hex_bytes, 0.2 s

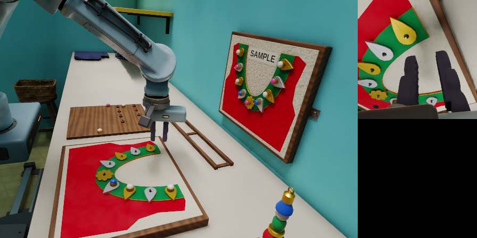R -39 304 550, 1 100 1, 100 -1 5, 20. Base. Camera 385, 3 41 91, 100 -8 0

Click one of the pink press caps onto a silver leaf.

A667798117FD7EF800B81800800800
